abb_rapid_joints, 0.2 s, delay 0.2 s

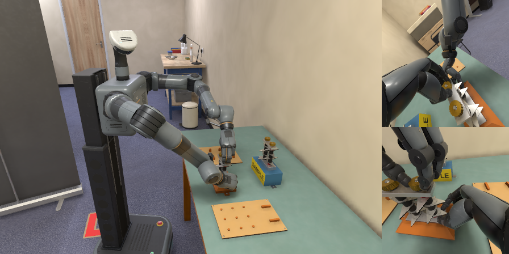R joints 83 71 -119 107 114 3 36, 555 -174 43, -14 65 -75, 99 7 -13, 6, tips 20 30 124, 25 60 124, 6 44 73, -13 40 65. L joints 82 33 -82 92 94 -39 -9, 547 -142 153, 0 -7 -100, -16 98 -7, 18, tips 17 -30 123, 25 -66 124, 6 -65 123, -13 -40 59. Torso joints 667. Base. Camera 478 -1142 754, -8 91 -40, 100 9 0
T_ROB_R: MoveAbsJ [82.7,70.8,-118.7,107.2,114.1,3.2,35.8], vmax, fine, tool0;
T_ROB_R: g_MoveTo 5.6;
T_ROB_R: Set_thumb [20.3,30.1,123.8];
T_ROB_R: Set_index [24.7,60.5,123.6];
T_ROB_R: Set_middle [5.6,43.9,73.2];
T_ROB_R: Set_ring [-13.1,40.1,65.0];
T_ROB_L: MoveAbsJ [82.4,33.0,-82.1,92.0,93.8,-38.7,-9.2], vmax, fine, tool0;
T_ROB_L: g_MoveTo 18.4;
T_ROB_L: Set_thumb [17.5,-30.3,122.8];
T_ROB_L: Set_index [25.2,-65.8,124.2];
T_ROB_L: Set_middle [5.6,-64.6,123.5];
T_ROB_L: Set_ring [-13.3,-40.3,59.3];
Set_torso [667.5];
Set_base [0.0,0.0,0.0];

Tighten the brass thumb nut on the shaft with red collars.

T_ROB_R: MoveAbsJ [81.8,70.0,-118.7,106.3,114.0,3.4,35.7], vmax, fine, tool0;
T_ROB_R: g_MoveTo 6.0;
T_ROB_R: Set_thumb [17.1,30.6,123.7];
T_ROB_R: Set_index [24.7,63.5,124.5];
T_ROB_R: Set_middle [5.6,43.9,73.3];
T_ROB_R: Set_ring [-13.2,40.1,65.1];
T_ROB_L: MoveAbsJ [80.3,30.0,-77.2,85.6,103.3,-45.3,-27.5], vmax, fine, tool0;
T_ROB_L: g_MoveTo 3.6;
T_ROB_L: Set_thumb [20.4,-62.7,108.3];
T_ROB_L: Set_index [23.3,-47.0,117.3];
T_ROB_L: Set_middle [5.6,-49.6,117.4];
T_ROB_L: Set_ring [-13.2,-40.8,58.1];
